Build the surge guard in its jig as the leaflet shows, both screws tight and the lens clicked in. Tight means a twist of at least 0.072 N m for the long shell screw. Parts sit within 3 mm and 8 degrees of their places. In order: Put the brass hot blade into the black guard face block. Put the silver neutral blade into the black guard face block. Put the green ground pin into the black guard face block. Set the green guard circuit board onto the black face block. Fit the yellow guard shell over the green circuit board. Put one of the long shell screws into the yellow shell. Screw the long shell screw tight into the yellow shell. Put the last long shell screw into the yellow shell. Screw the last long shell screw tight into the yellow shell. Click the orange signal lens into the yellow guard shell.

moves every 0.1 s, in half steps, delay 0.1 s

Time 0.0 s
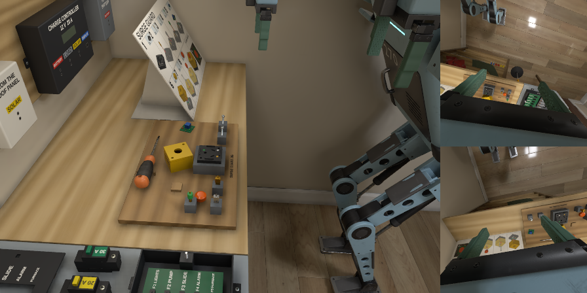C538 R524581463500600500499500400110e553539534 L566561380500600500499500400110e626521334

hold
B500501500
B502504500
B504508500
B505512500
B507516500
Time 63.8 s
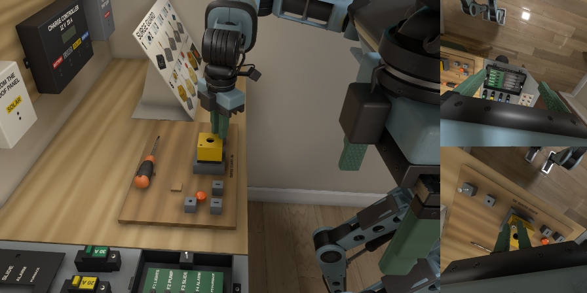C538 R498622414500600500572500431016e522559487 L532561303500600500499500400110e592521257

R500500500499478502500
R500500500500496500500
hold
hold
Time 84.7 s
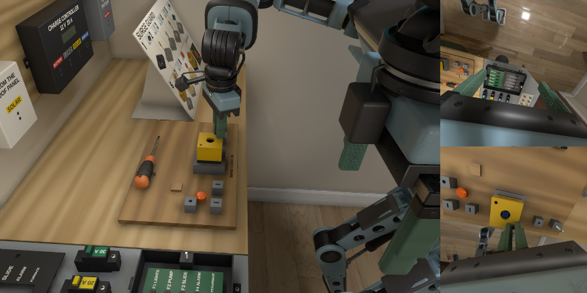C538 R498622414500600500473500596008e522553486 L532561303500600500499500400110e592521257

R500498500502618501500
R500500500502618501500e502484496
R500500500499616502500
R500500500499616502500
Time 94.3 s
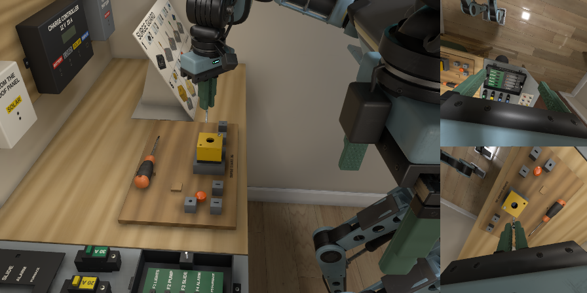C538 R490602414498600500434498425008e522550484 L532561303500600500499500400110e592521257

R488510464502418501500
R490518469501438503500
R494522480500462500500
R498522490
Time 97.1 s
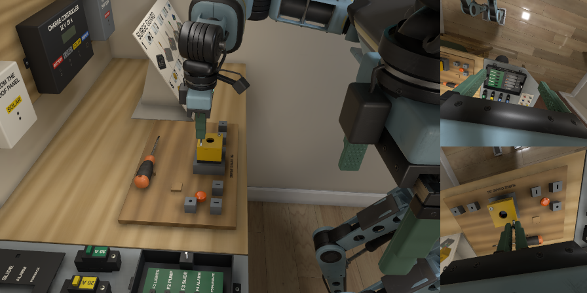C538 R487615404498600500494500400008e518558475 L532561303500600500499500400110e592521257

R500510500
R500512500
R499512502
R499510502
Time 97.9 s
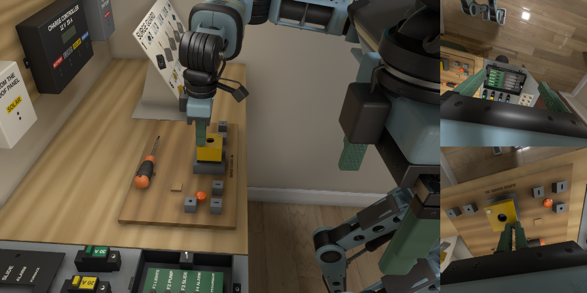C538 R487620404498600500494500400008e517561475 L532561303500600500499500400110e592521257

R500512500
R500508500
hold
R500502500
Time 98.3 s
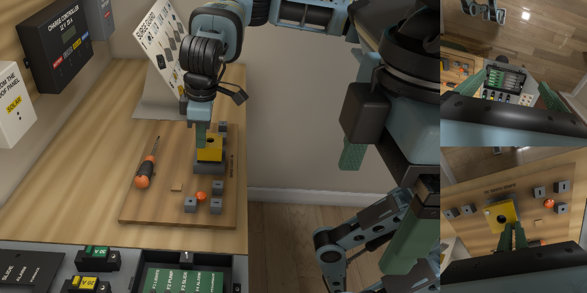C538 R487622404498600500494500400008e517562475 L532561303500600500499500400110e592521257

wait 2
R500502500500548500500e500496500
R500500500497596501500
R500500500497612501500
R500500500497614501500e501490498
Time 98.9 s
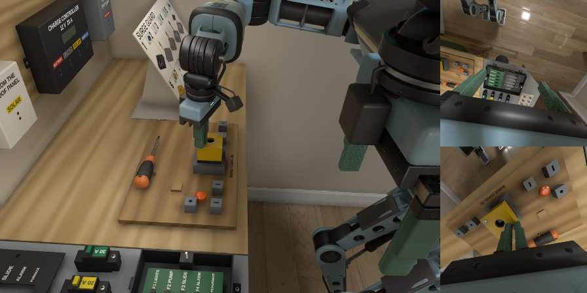C538 R487622404498600500450499413008e517561475 L532561303500600500499500400110e592522257

R500502500497614501500
R500500500497612501500
R500502500497612501500
R500502500497614501500
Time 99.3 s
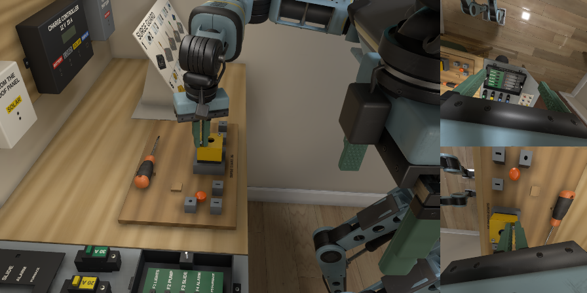C538 R487622404498600500402498481008e517560475 L532561303500600500499500400110e592521257

R500502500497614501500e501488498
R500502500499614502500
R500502500499614502500
R500502500497612501500
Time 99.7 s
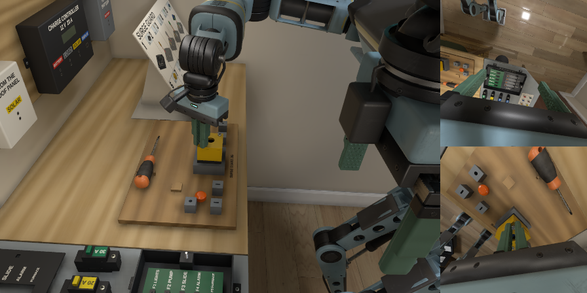C538 R487622404498600500422498563008e518558475 L532561303500600500499500400110e592521257

R499502502497614501500
R499502502499614502500e501488498
R500502500499614502500
R500502500499614502500
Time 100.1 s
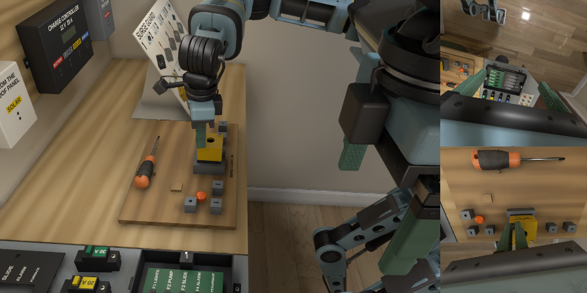C538 R487622404498600500497500600008e518557475 L532561303500600500499500400110e592521257

R500502500497612501500
R500502500497612501500
R500502500499614502500e501490498
R501502498499614502500
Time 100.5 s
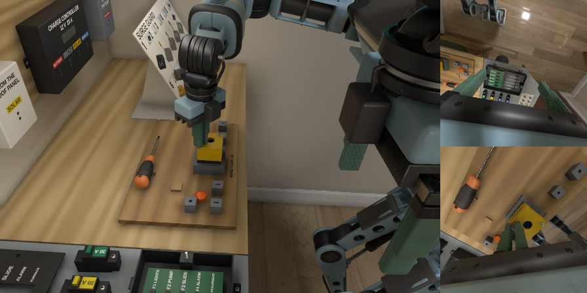C538 R487622405498600500574501567008e518556475 L532561303500600500499500400110e592521257

R501502498499614502500
R500502500497606501500
R500502500497566501500e501490498
R500502500499524502500
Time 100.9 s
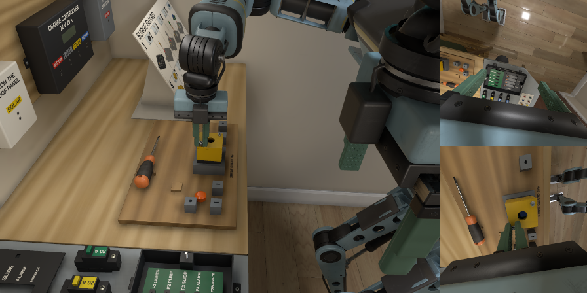C538 R487622405498600500600502494008e518554474 L532561303500600500499500400110e592522257

hold
hold
R500500500
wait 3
R500502500502452501510
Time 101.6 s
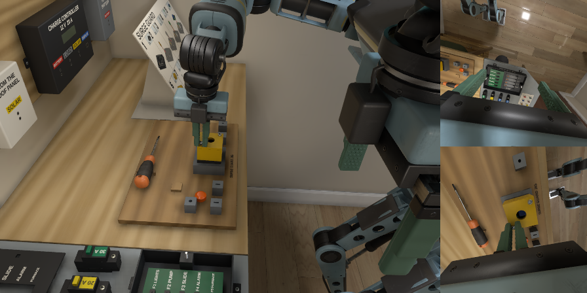C538 R487622405498600500599502490008e518553474 L532561303500600500499500400110e592521257

R500502500503404499508
R498502499503390499500
R498502499503388499500
R500502500503388499500e500502500
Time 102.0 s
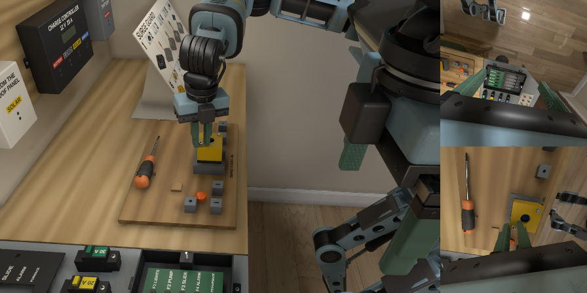C538 R487622404498600500589502545016e518555475 L532561303500600500499500400110e592521257

R500502500502388501500
R500502500502388501500
R499502502503388499500
R499502502503388499500
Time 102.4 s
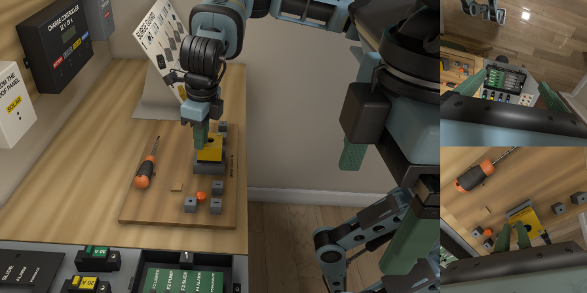C538 R487622404498600500525500597016e518556475 L532561303500600500499500400110e592521257

R499500502503388499500
R498502504503388499500
R498504504503388499500e501500503
R501506507504388500500
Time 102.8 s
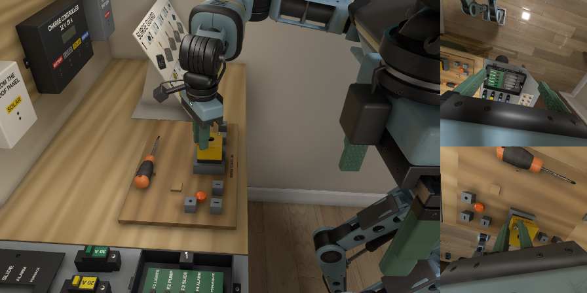C538 R487621404498600500443499582019e517558475 L532561303500600500499500400110e592521257

R504508511505388498500
R503512512505388498500
R500502504503386499500
R500502500503386499500
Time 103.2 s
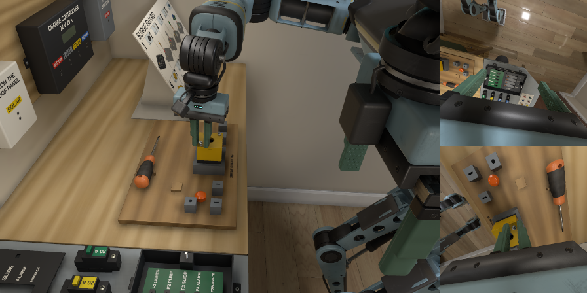C538 R487622404498600500401498512016e518559475 L532561303500600500499500400110e592521257

R500502500503388499500
R499502502503388499500e500498500
R499502502503388499500
R499502502503388499500
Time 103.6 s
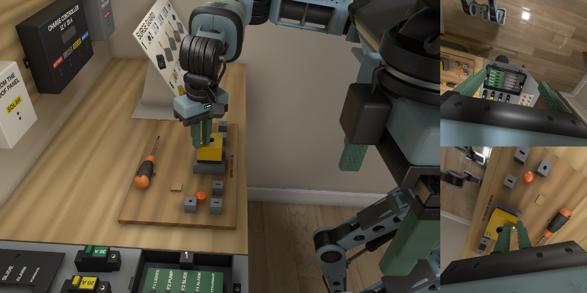C538 R487622404498600500427499432016e517560475 L532561303500600500499500400110e592521257

R499502502502388501500
R499502502502388501500
R499502502503388499500
R497502501503388499500
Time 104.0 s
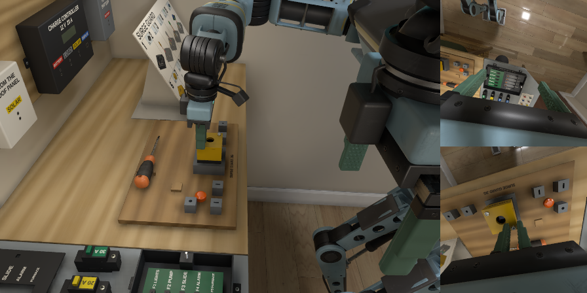C538 R487622404497600500503500400016e517562476 L532561303500600500499500400110e592521257

R497502503503388499500e500498500
R498504504503388499500
R501506507504420500500
R504508511504466500500
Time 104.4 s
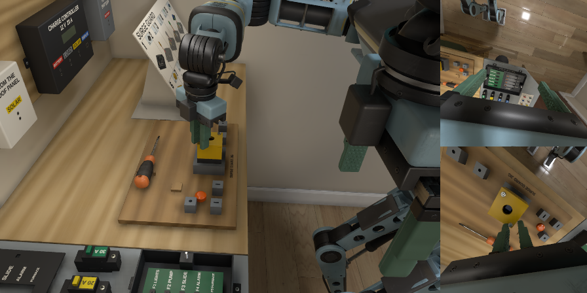C538 R487621403497600499577501436019e517562475 L532561302500600500499500400110e592521257

hold
R504512511
R504512511503500497506
R503512508
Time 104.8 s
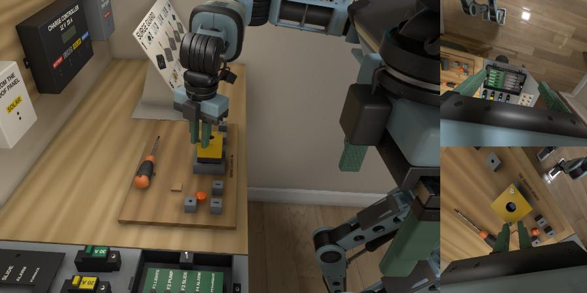C538 R487620403496600499586503448018e517562476 L532561303500600500499500400110e592521257

R499510502
R496506498
R495504498
R495502496
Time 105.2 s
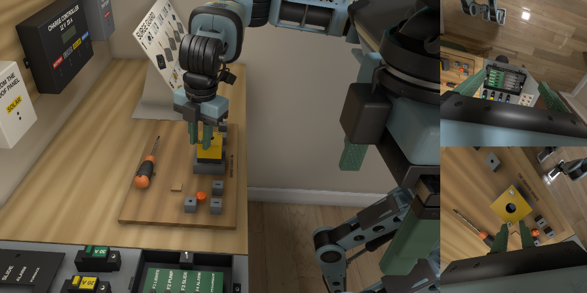C538 R487621403497600500586502448024e517562474 L532561303500600500499500400110e592521257

R496500494
R498494495
R500490496
R501488498
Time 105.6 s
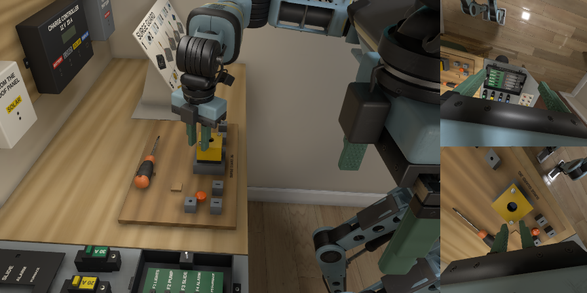C538 R486621402498600501586502448024e517562473 L532561303500600500499500400110e592521257

R501488503
R501490503
hold
hold
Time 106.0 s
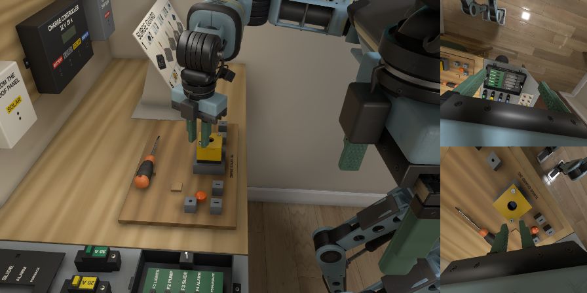C538 R486619402498600501586502448024e517561473 L532561303500600500499500400110e592521257

R502504505499502497493
R504504511499504497500
R504504511499504497500
R503504508
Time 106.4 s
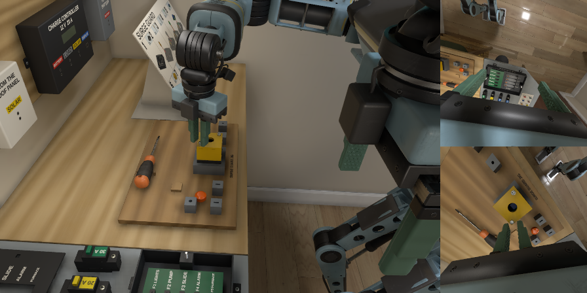C538 R486619403499600500585501447017e517561474 L532561303500600500499500400110e592521257

R502508505
R501512503
R500512500
R500508500
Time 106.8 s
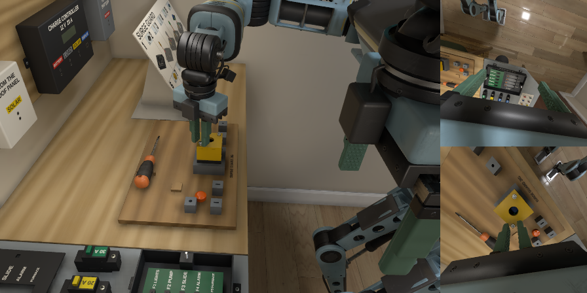C538 R487621404499600500584500446017e517562475 L532561303500600500499500400110e592521257

hold
hold
hold
R500502500500548500483
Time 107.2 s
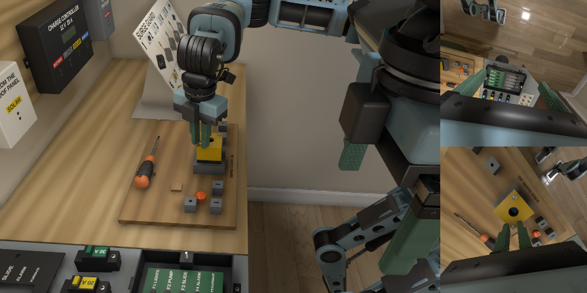C538 R487622404499600500584500446017e517563475 L532561303500600500499500400110e592521257

R500502500500596500500e500494500
R500500500500612500500
R500500500500612500500
R500500500500612500500
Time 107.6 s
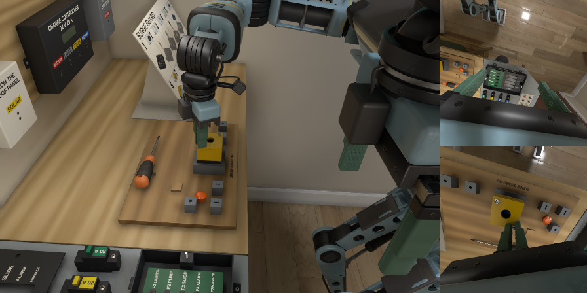C538 R487622404500600500532500405008e517562475 L532561303500600500499500400110e592522257

R500500500500612500500e502490501
R500500500500612500500
R500500500499612502500
R500500500500612500500
